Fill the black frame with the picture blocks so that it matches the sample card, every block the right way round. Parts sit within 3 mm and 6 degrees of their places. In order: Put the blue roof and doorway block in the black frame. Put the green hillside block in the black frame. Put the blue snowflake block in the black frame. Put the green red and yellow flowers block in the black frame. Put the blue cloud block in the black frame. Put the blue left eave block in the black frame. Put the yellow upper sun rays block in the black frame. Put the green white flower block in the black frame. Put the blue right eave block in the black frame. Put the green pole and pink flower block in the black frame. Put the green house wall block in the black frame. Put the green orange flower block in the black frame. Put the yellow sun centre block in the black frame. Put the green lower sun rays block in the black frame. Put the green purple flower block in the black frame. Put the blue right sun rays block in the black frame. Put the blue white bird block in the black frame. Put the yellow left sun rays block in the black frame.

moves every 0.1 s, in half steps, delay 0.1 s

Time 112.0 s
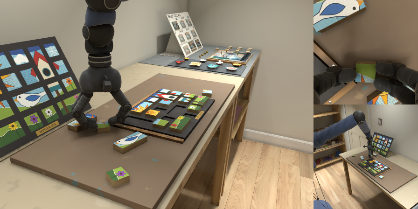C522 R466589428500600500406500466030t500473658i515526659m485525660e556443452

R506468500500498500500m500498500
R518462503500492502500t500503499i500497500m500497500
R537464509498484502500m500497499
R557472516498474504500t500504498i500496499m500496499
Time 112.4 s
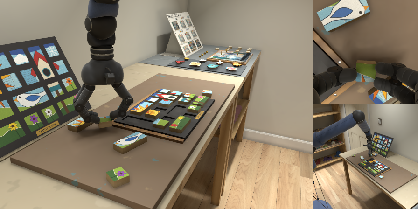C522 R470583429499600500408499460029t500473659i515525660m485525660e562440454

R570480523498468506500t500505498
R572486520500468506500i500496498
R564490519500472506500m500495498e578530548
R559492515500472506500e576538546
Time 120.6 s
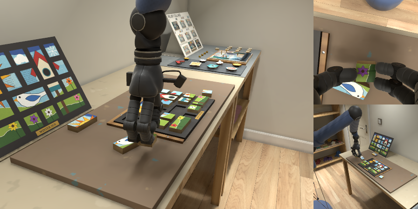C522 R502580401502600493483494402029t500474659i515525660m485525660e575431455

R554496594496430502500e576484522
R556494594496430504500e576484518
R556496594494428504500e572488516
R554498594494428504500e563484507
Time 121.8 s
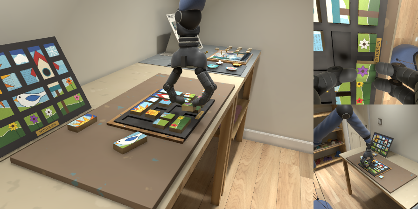C522 R531581451506599484591488459029t500474659i515525660m485525660e607418457

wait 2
R502498498
hold
R502498496
hold
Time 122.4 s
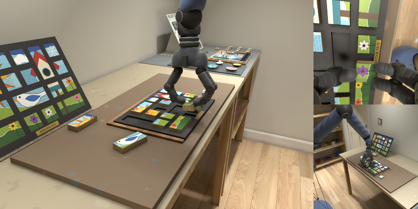C522 R531581451507599485590488459029t500474659i515525660m485525660e607418457

hold
Rm500495498
hold
R502498498
R502510498498500498500
R502526496496500498500
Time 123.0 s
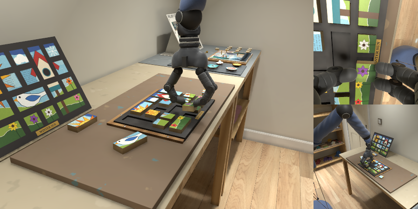C522 R531581450507599485590487459029t500474659i515525660m485525660e607418457

R500526498496500498500
R500516500
R500506502
hold
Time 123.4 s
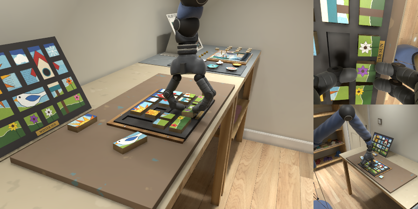C522 R531587450508598482590485460029t500474659i515525660m485525660e604423460

R500498498510500497500
R500500494524500494500
R501504492524500504500
R505506492519500517500
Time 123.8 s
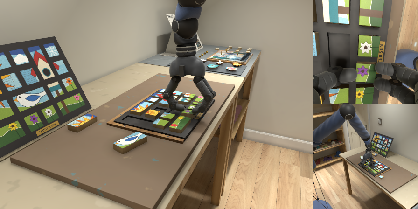C522 R530587450509599494590489458029t500474659i515526660m485526660e600421458

R508502497509500515500
R506500498503500508500
hold
Ri500497500m500495497
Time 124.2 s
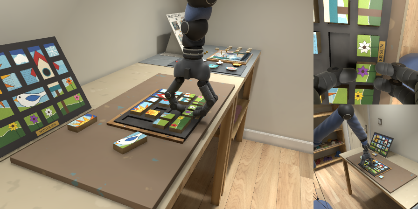C522 R531588450502600498591498458029t500474659i515525660m485525660e604421458

Rt500504499m500496498
R502498498t500502499i500499500m500498499
Rt500499500i500501500m500501500
R502496498t500498500i500502500m500502500
R502492498t500496500i500504500m500504500
R502482498t500496500i500503500
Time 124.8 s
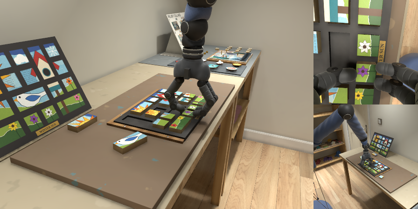C522 R531588450502600498591497458033t500472659i515527660m485527660e605420458

R502472500500502500500
R507474511500510500500i500501500
R514482529502522500500
R529490560502542500500e529502506
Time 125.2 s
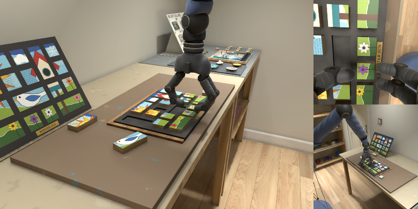C522 R532583453502600498587498451037t500469659i515529660m485529660e608418457

R541492587502562500500e541506509
R549494609502576500500e551512514
R551494616502582500500
R554496620502586500500
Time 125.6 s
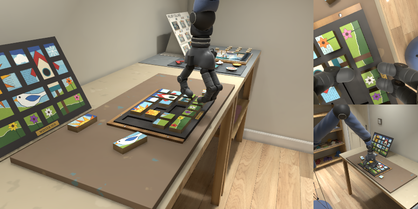C522 R542583474501600498551498414038t500469659i515529660m485529660e619419459

R553500618504584500500
R551506614504582500500
R549510607504576500500
R539516583502560500500
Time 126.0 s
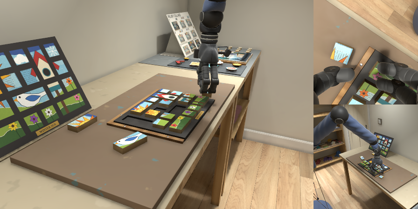C522 R552584499500600499493499400038t500469659i515529660m485529660e629424462

R526520554502540500500
R512520527502522500500
R505518508
R502510498
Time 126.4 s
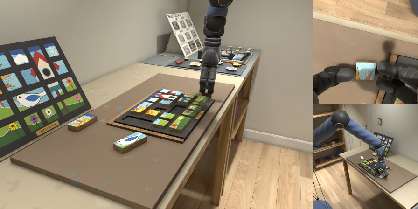C522 R556589506500600499474499404038t500469659i515529660m485529660e631429465

R502502498
hold
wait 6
R502496498t500506500i500495500m500495500
hold
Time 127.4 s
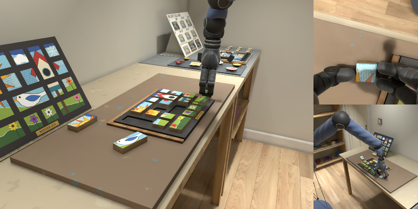C522 R556590506500600500474500403037t500469659i515529660m485529660e630430466

Ri500495500m500495500
Rt500498500i500499500m500500501
Rt500500499i500499499m500499499
Rt500501498i500499499m500499499
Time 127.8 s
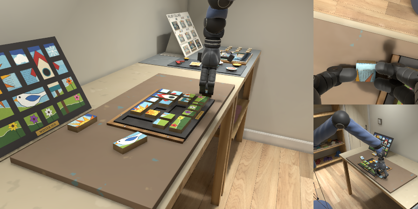C522 R556590506500600500474500403030t500473658i515525660m485526660e630430466

R502492498
R502478498t500502499i500497499m500497499
R498466494500496500500t500502500
R487462485500488502500t500503499
R470466470500474504500t500504499
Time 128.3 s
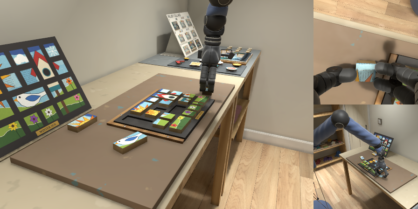C522 R555585506500600500476499403029t500473658i515525659m485525659e631426464

R450472448500456504500t500505498i500497499m500497499e473486492
R434480431500444506500i500496499e463488493
R424486422501436508500m500496499
R421490418499432510500
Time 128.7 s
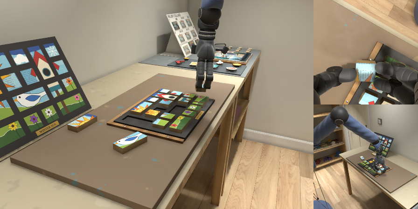C522 R543581495496600499510500400029t500473658i515525660m485525660e625422461

R419494416501430512500t500505498
R421496416503430512500
R419496416503430512500
R421498420503432512500
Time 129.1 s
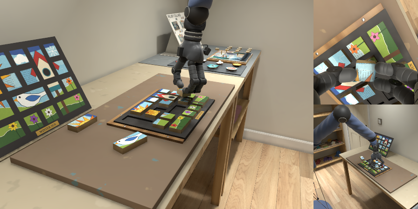C522 R528580480491600498552503415029t500473658i515525660m485525660e619422461

R426500424505436512500e448510502
R437498433505446510500
R454498451503460508500
R474498472502476506500
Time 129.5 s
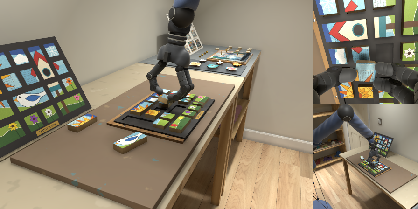C522 R510580463486599495586510451029t500473658i515525660m485525660e606423460

R491498489500490504500
hold
hold
R502512500498500498500
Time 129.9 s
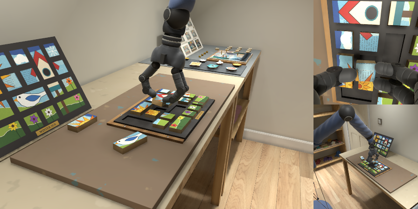C522 R508581460484599495590512457029t500473658i515525660m485525660e606423460

R502526500498500496500
R502526500498500496500
R504516500
R508504499
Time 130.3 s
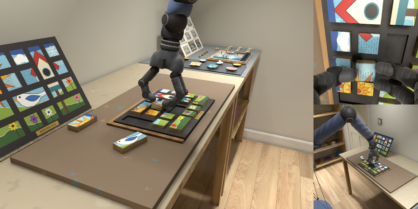C522 R507586461487599493590509457029t500473658i515525660m485525660e603427462

R508498499502500500500
R504498496511500493500
R499502492521500484500
R495506492512500479500
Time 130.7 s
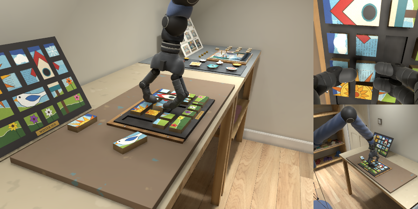C522 R508586461490599498590508458029t500473659i515525660m485525660e596425460

R494508496498500478500
R498504500495500484500
hold
hold
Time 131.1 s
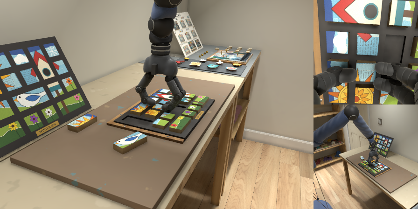C522 R507587460503600500591498458029t500474658i515525660m485525660e587426457

hold
Rt500502499i500498499m500498499
R502498498t500499500i500499500m500499500
R502496498t500498500i500502500m500502500
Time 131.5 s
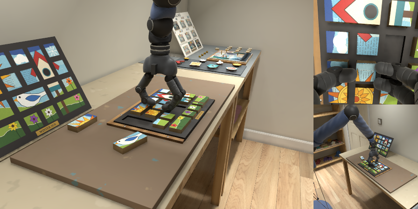C522 R507587460502600500591498458029t500474658i515525660m485525660e587426457

R502492498t500497500i500503500m500503500
R502482500t500496500i500504500m500504500
R502472496i500503500m500503500
R497474482500502500500t500498501
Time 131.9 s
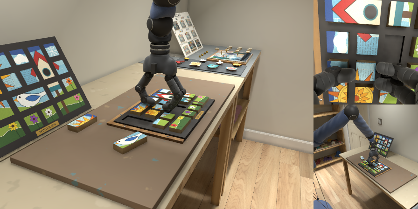C522 R507586460503600499591497458034t500471657i515528660m485528660e588425457

R491482465500506500500
R479490437500510500500e475504494
R471492412500514502500e463506491
R464492395500516502500
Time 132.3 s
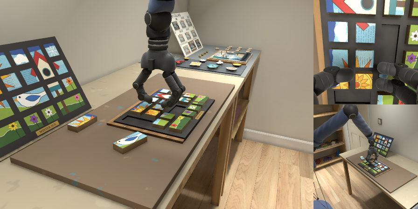C522 R505583453503600499589497454038t500469658i515529660m485529660e587423455

R461494387500516502500
R461498387500518502500
R463502387500518502500
R463506391498516502500
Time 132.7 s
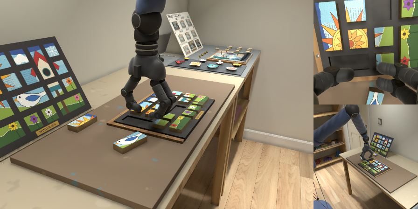C522 R496582431501600501583499444038t500469658i515529660m485529660e576424451

R466512400498514502500e434512471
R476518424498512502500
R486522451498508502500
R494522476
